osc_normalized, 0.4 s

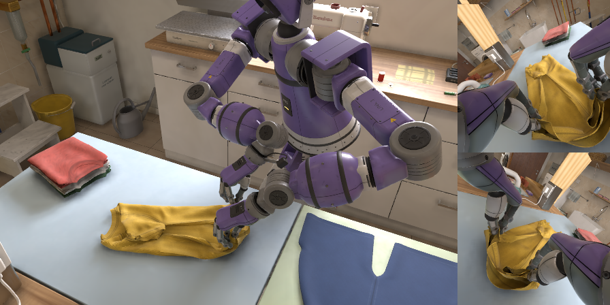R 330 194 66, 5 6 -100, 99 -16 4, 0, tips 15 43 125, 22 53 126, 4 52 125, -12 47 122. L 399 301 67, 0 -8 -100, -91 42 -3, 0, tips 14 -39 125, 21 -50 126, 5 -52 124, -13 -47 121. Base. Camera 694 895 850, -35 -71 -61, -90 44 0

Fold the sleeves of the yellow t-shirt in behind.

[0.054, -0.028, 0.066, 0.000, 0.000, 0.000, 1.00, 0.000, 0.000, 0.000, 0.000, 0.000, 0.000, 0.000, 0.000, 0.000, 0.000, 0.000, 0.000, 0.055, -0.028, 0.064, 0.000, 0.000, 0.000, 1.00, 0.000, 0.000, 0.000, 0.000, 0.000, 0.000, 0.000, 0.000, 0.000, 0.000, 0.000, 0.000, 0.000, 0.000, 0.000]
